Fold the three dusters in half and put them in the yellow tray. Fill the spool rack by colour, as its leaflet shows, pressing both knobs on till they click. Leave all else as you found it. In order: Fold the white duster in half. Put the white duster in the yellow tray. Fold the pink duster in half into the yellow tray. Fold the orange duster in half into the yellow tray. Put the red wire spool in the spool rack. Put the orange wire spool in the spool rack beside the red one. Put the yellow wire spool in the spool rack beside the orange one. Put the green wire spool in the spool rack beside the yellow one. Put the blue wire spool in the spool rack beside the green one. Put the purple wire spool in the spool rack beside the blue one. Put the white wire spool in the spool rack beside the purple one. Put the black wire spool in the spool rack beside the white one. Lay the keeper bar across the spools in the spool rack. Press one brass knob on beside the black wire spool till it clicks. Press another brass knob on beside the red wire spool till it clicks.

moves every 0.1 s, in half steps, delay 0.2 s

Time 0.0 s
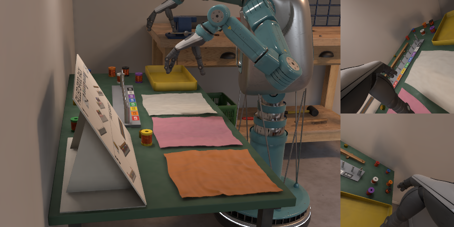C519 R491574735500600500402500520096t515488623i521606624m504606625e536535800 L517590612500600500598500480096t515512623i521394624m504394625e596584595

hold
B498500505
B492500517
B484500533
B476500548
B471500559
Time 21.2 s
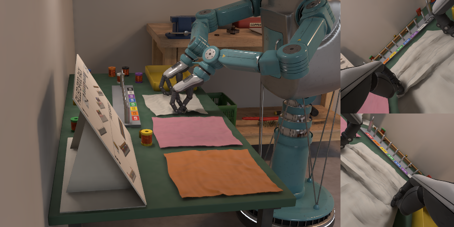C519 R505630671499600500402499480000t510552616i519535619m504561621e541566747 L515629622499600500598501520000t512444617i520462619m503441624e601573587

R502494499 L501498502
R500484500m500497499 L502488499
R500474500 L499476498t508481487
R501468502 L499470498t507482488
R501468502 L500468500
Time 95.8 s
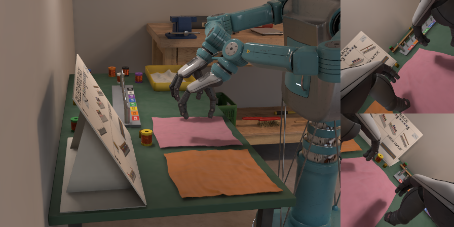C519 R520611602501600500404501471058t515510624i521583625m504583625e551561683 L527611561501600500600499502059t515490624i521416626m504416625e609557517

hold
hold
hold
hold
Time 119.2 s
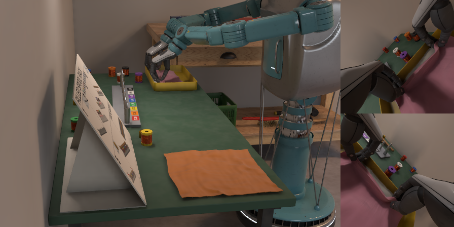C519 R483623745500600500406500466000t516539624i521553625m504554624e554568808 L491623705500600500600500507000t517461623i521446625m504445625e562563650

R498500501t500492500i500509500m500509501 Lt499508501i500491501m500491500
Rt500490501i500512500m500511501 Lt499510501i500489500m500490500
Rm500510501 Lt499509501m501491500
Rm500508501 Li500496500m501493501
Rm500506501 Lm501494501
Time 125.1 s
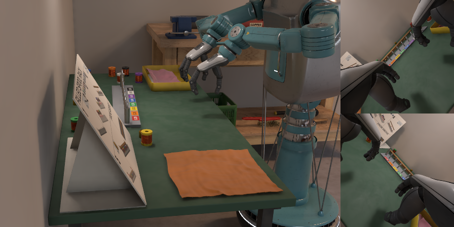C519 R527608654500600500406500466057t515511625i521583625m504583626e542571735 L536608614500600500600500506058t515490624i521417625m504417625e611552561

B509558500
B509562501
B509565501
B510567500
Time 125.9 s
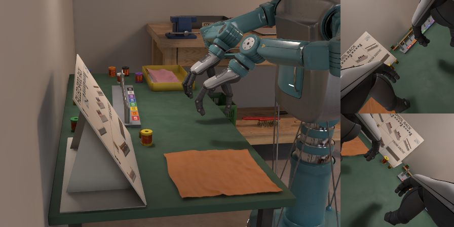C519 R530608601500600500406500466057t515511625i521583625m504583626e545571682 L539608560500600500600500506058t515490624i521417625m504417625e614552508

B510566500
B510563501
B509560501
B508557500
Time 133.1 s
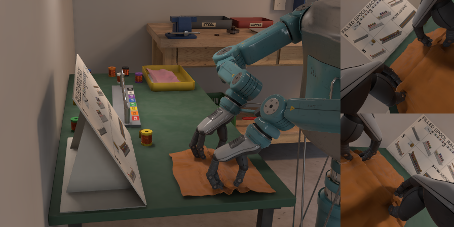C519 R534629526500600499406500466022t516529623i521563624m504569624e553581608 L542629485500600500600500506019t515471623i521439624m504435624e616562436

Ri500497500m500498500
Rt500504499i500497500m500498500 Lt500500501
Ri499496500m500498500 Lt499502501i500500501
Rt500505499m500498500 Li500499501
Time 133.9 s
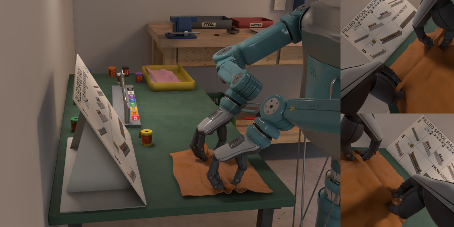C519 R534629525500600499406499466015t516533622i521561624m504565624e553581608 L542629485499600500600501506013t516467623i521441625m504438624e616562436

Rt500504499m500498500 L504508500t500494498i500505498m500504499
R499506503i500495499 Lm500504499
Rt500505499i500494499m500498500 Lt500497499
Li499501500
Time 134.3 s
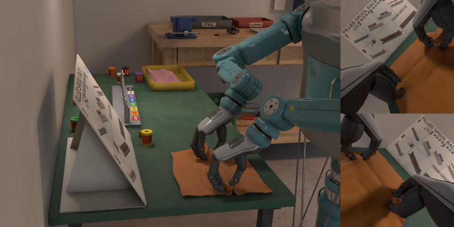C519 R534629525500600499406499466012t516534623i521560625m504563624e553581608 L542629485499600500600501506006t516463622i521445623m504439625e616562436

hold
Ri499495499m500498500
Rt500502500 Li500501500
Lt500498500m500504500
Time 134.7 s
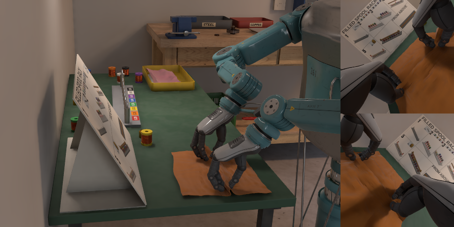C519 R534629526500600499406499466007t516537622i521558625m504562624e553581608 L542629485499600500600501506004t516462622i520446623m504440624e616562436

Rt500503499i500495498m500498499
Ri500495498m500498499
Lt500498500i500502500m500504499
Rm500498500
Lt500497499i500503499m500504499
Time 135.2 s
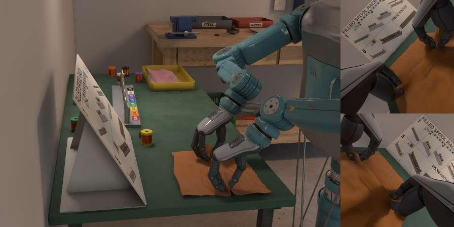C519 R534629526500600499406499466005t517539622i521556624m504560624e553581608 L542629485499600500600501506003t516462622i521446624m504441625e616562436

R502508503
Ri500496499 Li500504499
Lm500503499
hold
Li500503499
Lt500497499m500502500
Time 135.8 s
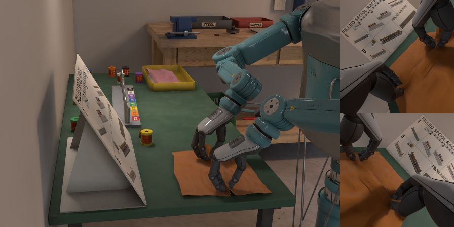C519 R534629526499600499406499466004t517539622i521556624m504560625e553581608 L542629485499600500600501506002t515461622i521447624m504443624e616562436

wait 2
R502506503 L503504501t500496499
R502502503 L503500501
R501498502 L503496501
R501494502 L500492500i500504499m500501500
R500488500t500502500 L499488498
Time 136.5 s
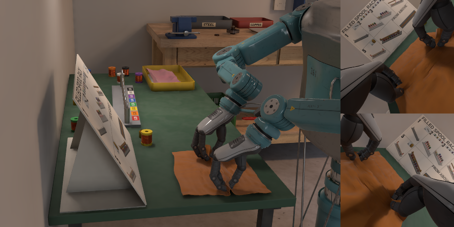C519 R534629526500600499406499466004t517539622i521556624m504560625e553581608 L542629485500600500600500506000t516461622i521446624m504446624e616562435

R500484500i500497499 L500484500
R500482500 L500480500i499504499
R500480500t500503499i500497499m500499499 L500478500
R500478500 L500478500
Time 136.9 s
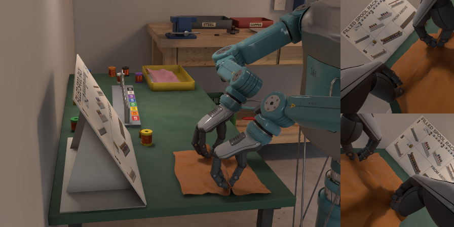C519 R534627526500600500406500466002t516539622i521554624m504559624e553580608 L543627485500600500600500506000t516461622i521447624m504446624e617561435

R500474500m500499500 L500476500t501495499m500501500
R500472500 L498474501
R499470498 L498470501
R499470498 L500468500i500505499m500501500
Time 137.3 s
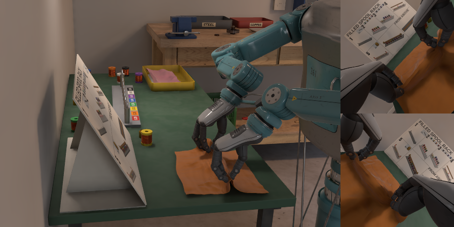C519 R534622526500600500406500466002t516539622i521554624m504558624e552578608 L543622485500600500600500506000t515461623i521447625m504447624e617559435

R500468500i499496499 L500468500i500505498
R500466500e492480498 L500468500t501494499m500502500
R500466500e492478495 L500468500i500505498
R500468500e494480494 L500466500
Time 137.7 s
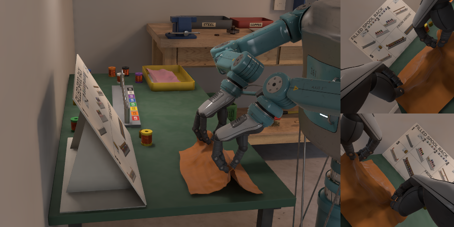C519 R534615526500600500406500466001t516539622i521554624m504558624e551575607 L542615485500600500600500506000t515461623i521447625m504447624e617556434

R500468500m500499500 L500468500t501494498i499507498
R500468500 L498468501m500502499
R500466500 L498468501t500493498
R499466498t500504500 L500466500
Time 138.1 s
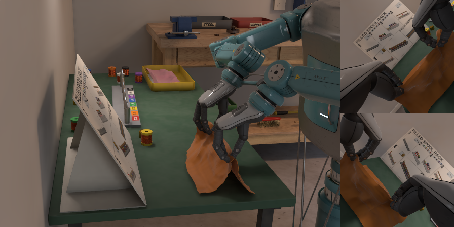C519 R534608526500600500406500466002t516539622i521553624m504557624e549571607 L542608485500600500600500506000t516460623i522447625m504448625e618554434

R500468500 L500466500
R500468500t500504499i500496499 L500468500i500507497m501502499
R500466500t500505499i500495499m500499500 L500468500e499480498
R500468500 L500468500
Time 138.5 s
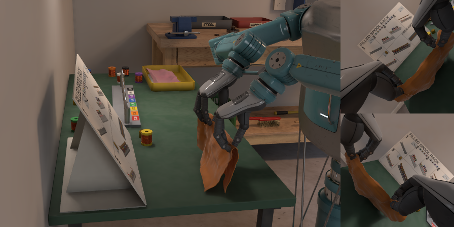C519 R534601526500600500406500466001t516539623i521554624m504557624e548568606 L542601485500600500600500506000t515460624i521447625m504448625e618551433

R499468498 L498466501
R499466498t500506498i500494498m500498500e493466497 L498466501
R500468500e491454501 L500466500
R500470500e491456501 L500472500
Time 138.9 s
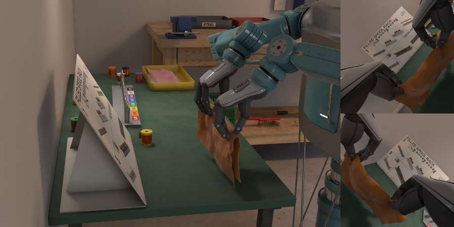C519 R534594526500600500406500466001t516539623i521553625m504556624e548565605 L542594486500600500600500506000t515460624i522447625m505448625e617548433

R500476500t500506498i499494498e493468500 L500478500
R500482500e496474500 L500482500
R500486500e497476502 L500486500
Rt501507498m500499500 L500492500
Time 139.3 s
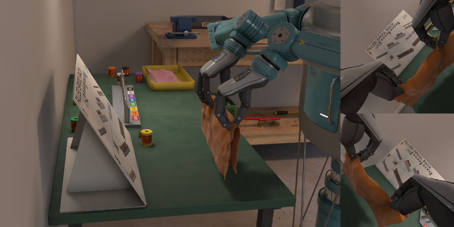C519 R534588525500600500406500466000t516539623i522553625m504555624e546557605 L542588485500600500600500506000t515460624i522447625m505448625e617545433

L500498500
Ri499493498
hold
hold
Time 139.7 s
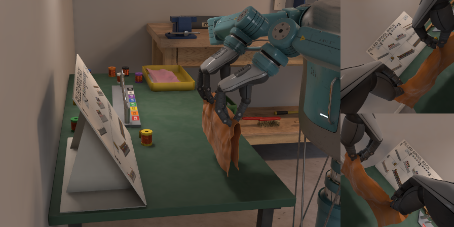C519 R534587525500600500406500466000t515539623i521553625m504554624e545553605 L542586485500600500600500506000t515460624i522447625m505448625e617545433

Rm500499499
Rt501508497i500493497
hold
Rm500499500
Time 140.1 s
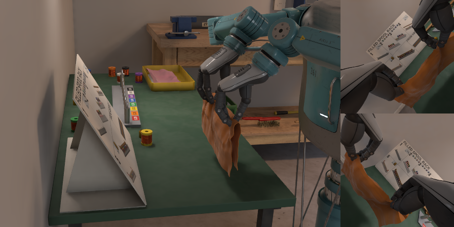C519 R534587525500600500406500466000t515539624i521552626m504554624e545554605 L542586486500600500600500506000t515460624i522447625m505448625e617545433

hold
hold
hold
hold
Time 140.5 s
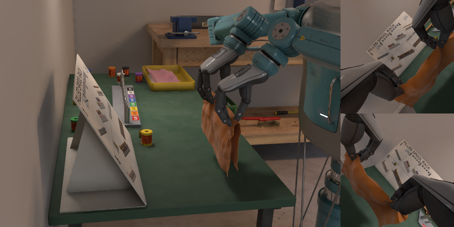C519 R534587525500600500406500466000t515539623i522552625m504553624e545554605 L542586486500600500600500506000t515460624i522447625m505448625e617545433

hold
hold
hold
hold
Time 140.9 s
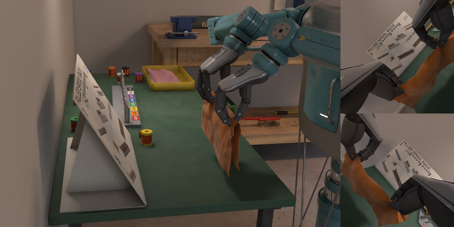C519 R534587525500600500406500466000t515539623i522552625m504553624e545554605 L542586486500600500600500506000t515460624i522447625m505448625e617545433

hold
hold
hold
hold
B500498500
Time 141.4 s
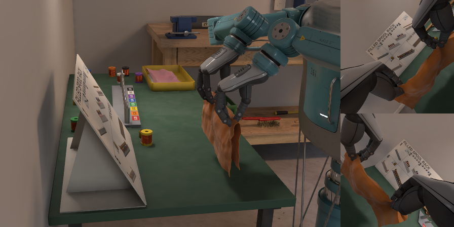C519 R534587525500600500406500466000t515539623i522552625m504553624e545554605 L542586485500600500600500506000t515460624i522447625m505448625e617545433

B499493500
B498485500
B497476500
B496468500
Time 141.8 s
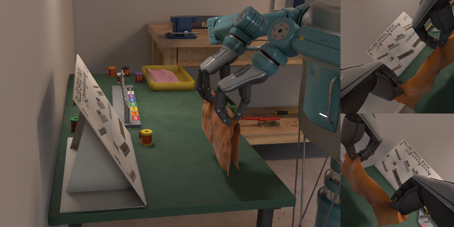C519 R534587527500600500406500466000t515539623i522552625m504553624e545554606 L542587487500600500600500506000t515460624i522447625m505448625e617545435

B495462500
B494456499
B493451499
B492446500
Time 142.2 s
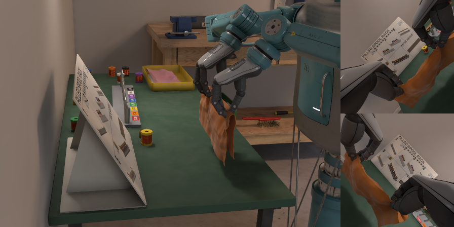C519 R533587542500600500406500466000t515539623i522552625m504553624e544554619 L541586502500600500600500506000t515460624i522447625m505448625e616545448

B492441500
B492437500
B491434499
B491432499
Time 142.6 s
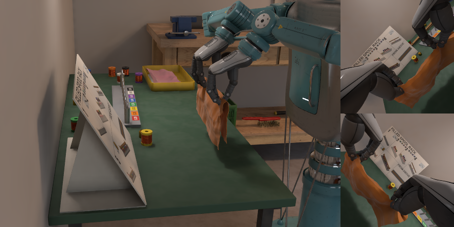C519 R531587567500600500406500466000t515539623i522552625m504553624e543554643 L539586527500600500600500506000t515460624i522447625m505448625e614545472

B491431500
B491431500
B490431499
B490432499
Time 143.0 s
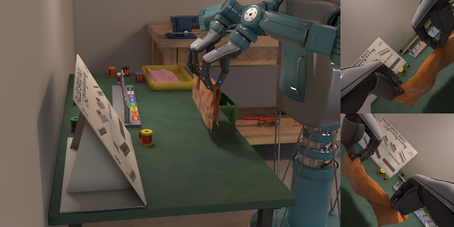C519 R529587598500600500406500467000t515539623i522552625m504553624e541554674 L537586558500600500600500506000t515460624i522447625m505448625e612545502

B491434500
B492437500
R499500498 B492440500
B493445499
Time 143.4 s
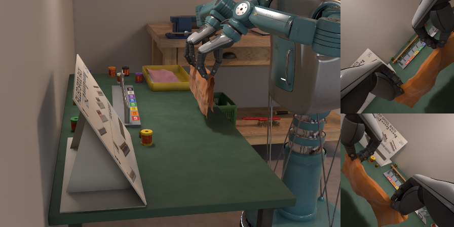C519 R527586628500600500406500467000t515539623i522552625m504553624e539554704 L535586589500600500600500506000t515460624i522447625m505448625e609545532

B493450499
B494455500
B495461500
B496468500
